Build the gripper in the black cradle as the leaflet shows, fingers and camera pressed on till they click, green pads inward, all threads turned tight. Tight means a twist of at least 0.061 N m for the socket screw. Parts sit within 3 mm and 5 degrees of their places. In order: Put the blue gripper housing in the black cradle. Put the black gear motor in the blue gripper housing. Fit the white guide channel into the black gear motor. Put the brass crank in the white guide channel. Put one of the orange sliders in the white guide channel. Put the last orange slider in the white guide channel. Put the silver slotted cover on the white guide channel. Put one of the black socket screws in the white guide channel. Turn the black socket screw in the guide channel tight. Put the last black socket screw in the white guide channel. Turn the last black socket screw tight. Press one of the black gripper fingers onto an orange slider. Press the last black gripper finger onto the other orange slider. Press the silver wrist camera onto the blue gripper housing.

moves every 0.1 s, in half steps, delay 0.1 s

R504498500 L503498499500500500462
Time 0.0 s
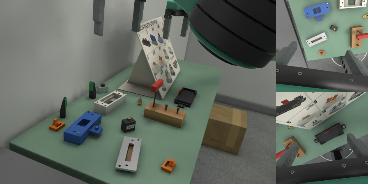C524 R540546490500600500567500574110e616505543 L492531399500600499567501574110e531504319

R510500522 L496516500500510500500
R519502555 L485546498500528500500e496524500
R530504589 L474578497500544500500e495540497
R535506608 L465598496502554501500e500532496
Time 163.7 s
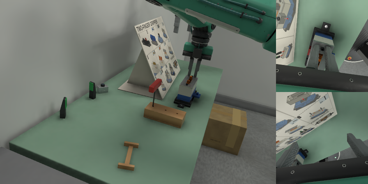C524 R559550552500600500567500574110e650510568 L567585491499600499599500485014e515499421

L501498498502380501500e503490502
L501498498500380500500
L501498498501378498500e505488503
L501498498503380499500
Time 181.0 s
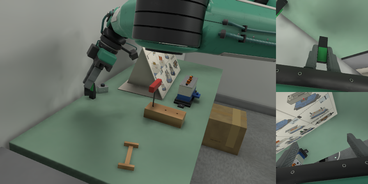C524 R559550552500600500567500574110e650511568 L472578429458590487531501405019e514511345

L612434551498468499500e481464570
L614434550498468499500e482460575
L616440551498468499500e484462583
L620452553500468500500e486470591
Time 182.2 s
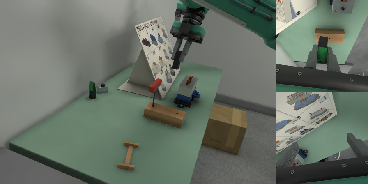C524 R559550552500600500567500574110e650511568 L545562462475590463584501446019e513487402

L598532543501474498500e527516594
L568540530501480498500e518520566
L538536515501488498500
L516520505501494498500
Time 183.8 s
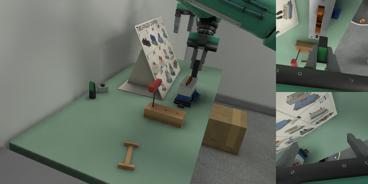C524 R559550552500600500567500574110e650511568 L563571471483590459592500462019e518492423

L492506502
L492506502
L492506502
L492506502500502500500
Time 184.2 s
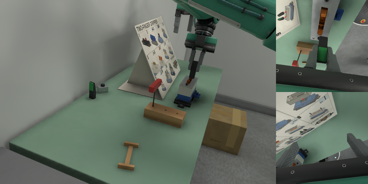C524 R559550552500600500567500574110e650511568 L561572471483590459592500462019e517493423

L495506501
L496506500
L497506501
L498506499
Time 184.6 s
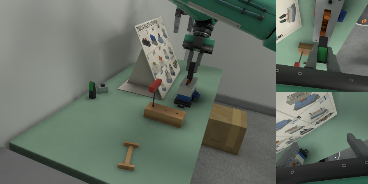C524 R559550552500600500567500574110e650511568 L560574472483590459592500461019e517494423

L500506500
L501506498
L501504498
L501502498
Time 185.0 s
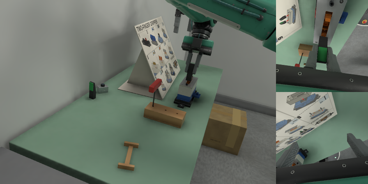C524 R559550552500600500567500574110e650511568 L559575472483590459592500461019e517495423

L500502500
hold
L503500499
hold
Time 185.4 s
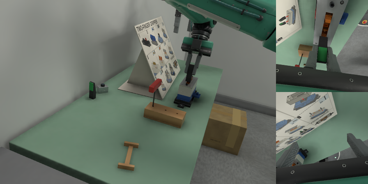C524 R559550552500600500567500574110e650511568 L559576472483590459592500461019e517495423

L502500497
hold
hold
L499500497
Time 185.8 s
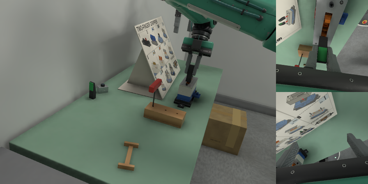C524 R559550552500600500567500574110e650511568 L559576472483590460592500461019e517495423

L501500498
L501502498
L503504499
L501504498
L501502498
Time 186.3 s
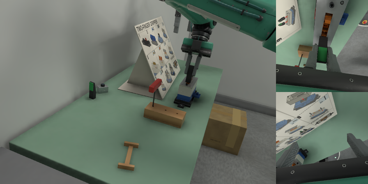C524 R559550552500600500567500574110e650511568 L559577472483590459592500461019e517496424

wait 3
L501502498
L501506498
L501510498
L501514498
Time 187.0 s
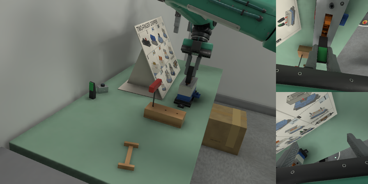C524 R559550552500600500567500574110e650511568 L559578472483590459592500461019e517496424

L501516498
L501518498
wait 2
L501514498
L501510498
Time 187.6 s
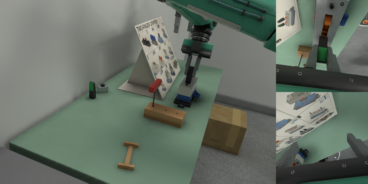C524 R560550552500600500567500574110e650511568 L559578472482590459592500461019e517497424

L501506498
L501504498
L501502498
hold
hold
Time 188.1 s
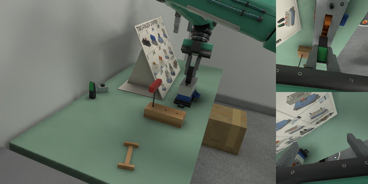C524 R559550552500600500567500574110e650511568 L559578472483590459592500461019e517497424

L501498498500500500500
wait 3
L501498498500500500523
hold
hold
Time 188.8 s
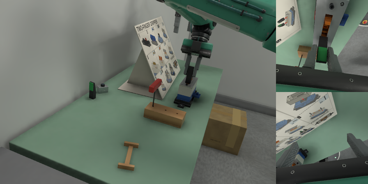C524 R559550552500600500567500574110e650511568 L559578472483590459592500461034e517497424

hold
L501494498
L502476497
L502456497
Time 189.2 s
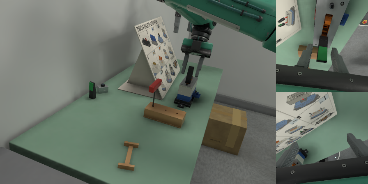C524 R559550552500600500567500574110e650511568 L559577472483590459592500461042e517497424

L501440498502500501500
L486434492504502500500
L451434476511504502500
L417444459515506502500e472474389
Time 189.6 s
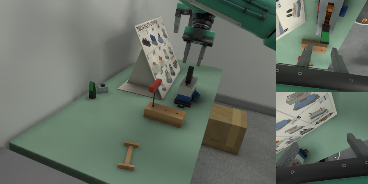C524 R560550552500600500567500574110e650511568 L557565471482591462592501460042e517491420

L395458451520508502500e471488370
L389478452520508502500e475506372
L385496459518508501500e478522381
L382514469518508501500e484536396
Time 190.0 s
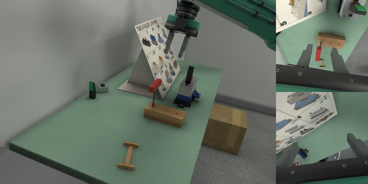C524 R559550552500600500567500574110e650511568 L535558462480595476589508456042e511488394

L381532478520508502500e489542411
L383546486520508502500e493546429
L387552492520508502500e495546441
L389558496520508502500e496546454
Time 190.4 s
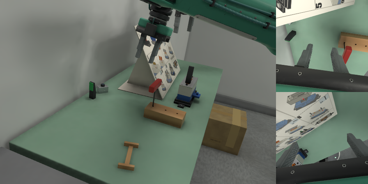C524 R559550552500600500567500574110e650511568 L510565458479597490587514452042e509496374

L387558495520508502500e498544460
L392556495520508502500e499538465
L396554496520506502500
L407548497517506503500
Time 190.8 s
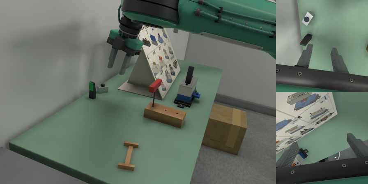C524 R559550552500600500567500574110e650511568 L487577457478598504584521450042e509505364

L427536499513506501500
L452524500511504502500
L480510502
hold
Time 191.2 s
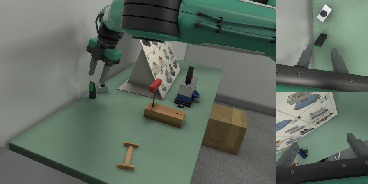C524 R559550552500600500567500574110e650511568 L473584456478597513582525449042e509510361

hold
hold
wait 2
L503498502
L505496503
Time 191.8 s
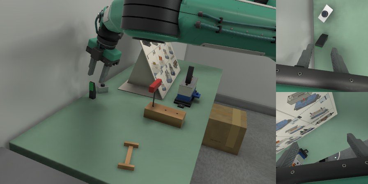C524 R559550552500600500567500574110e650511568 L473584457478597514582526449042e509511361

hold
hold
hold
L498522503500502500500
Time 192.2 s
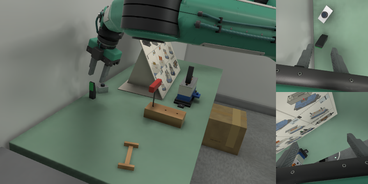C524 R559550552500600500567500574110e650511568 L473584457478597514582526449042e508511361

L493546508
L491556508
L491552508500502500500
L494540506e495510525
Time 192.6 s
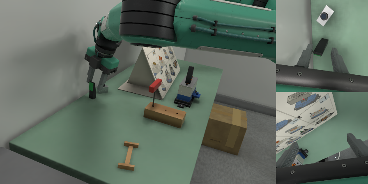C524 R559550552500600500567500574110e650511568 L471594458478597514582526449042e508514364

L497528505e497504517
L499512502e497506512
hold
hold
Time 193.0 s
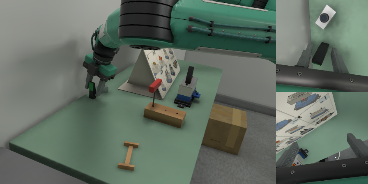C524 R559550552500600500567500574110e650510568 L470599459479597514581525448042e507516366

L503498499
L503498499500500500460
L503498499500500500460
L502498501499500502471
hold
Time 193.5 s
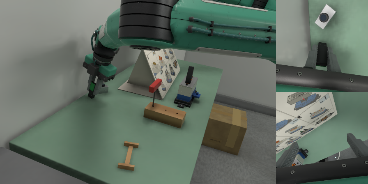C524 R559550552500600500567500574110e650511568 L470599459479597514582525448019e507516366

L504492500
L508472498
L515448495501498498500
L540426486499496497500
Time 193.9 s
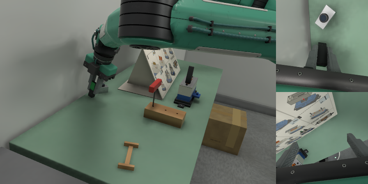C524 R559550552500600500567500574110e650511568 L471598459478597514581526448019e507515366

L569414477497496494500
L590412471495496493500e512466463
L599414469495496493500e513466466
L602418467495496493500e514470464
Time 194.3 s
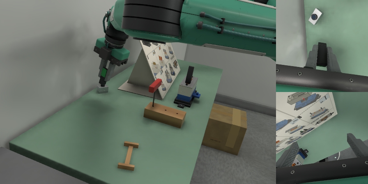C524 R559550552500600500567500574110e650511568 L483581455481597512584523450019e509509358

L603416465495496493500
L604418468495496493500
L606420473495496493500
L612428491495496493500
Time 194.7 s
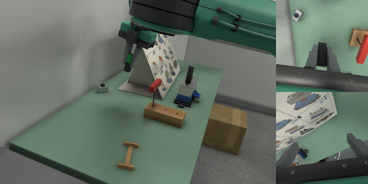C524 R559550552500600500567500574110e650511568 L503564448484598509586518452019e513504350

L619438511495496493500e496460535
L618458540497496494500e490450573
L614476563497496494500
L611490580495496493500
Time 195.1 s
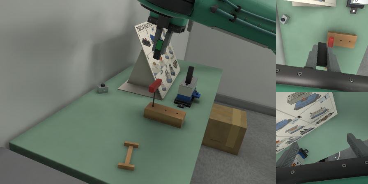C524 R559550552500600500567500574110e650511568 L526552450488599506588513454019e512496356

L610496586496494491500e491464636
L607498587498494492500e502466637
L607500587499496495500e511470638
L605510586499496495500e517482639
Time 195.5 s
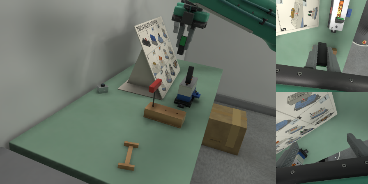C524 R559550552500600500567500574110e650511568 L548550467493600503590508457019e511488382

L597526579498496492500e522498630
L568562558498496492500e511522597
L536590530500496493500e500544560
L514590508
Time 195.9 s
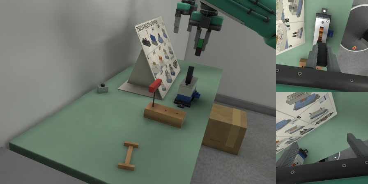C524 R560550552500600500567500574110e650511568 L566557482497600500592503460019e514486408

L503570499501498498500
L501538498
hold
L503500499500500500500
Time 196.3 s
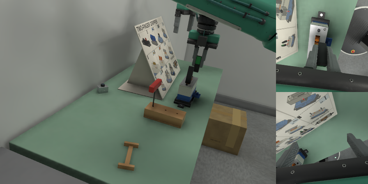C524 R559550552500600500567500574110e650510568 L568571484499600500592501461019e513494412

hold
L501498498
hold
L499498497
L500498496
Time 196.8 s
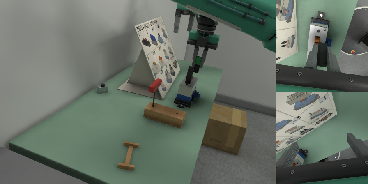C524 R559550552500600500567500574110e650510568 L568572484500600500592500461019e513494412

L500498496
hold
hold
hold
L497502501
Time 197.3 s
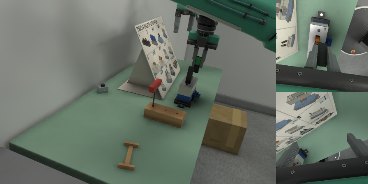C524 R559550552500600500567500574110e650510568 L568572483499600500592500461019e513494412

L495504501
L493506500
L493506500
L495506501
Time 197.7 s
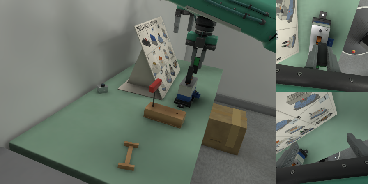C524 R559550552500600500567500574110e650510568 L567573484500600500592500461019e512495412

L495506501
L495506501
L495506501
L497506501
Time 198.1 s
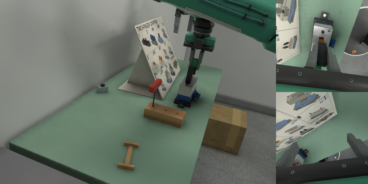C524 R559550552500600500567500574110e650510568 L565574484500600500592500461019e512496412

L498504499
L500504500
L501506498
L501506498
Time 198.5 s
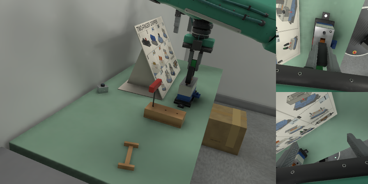C524 R559550552500600500567500574110e650510568 L565576485500600500592500461019e512497412

L501504498
hold
hold
L503500499
hold
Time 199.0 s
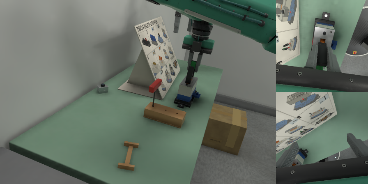C524 R559550552500600500567500574110e650510568 L565577485500600500592500461019e512498412

L504500498
L502500497
hold
L498500499
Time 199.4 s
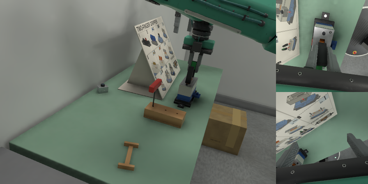C524 R559550552500600500567500574110e650510568 L565577485500600500592500461019e512498412

hold
L500502500
L503506499
L501508498
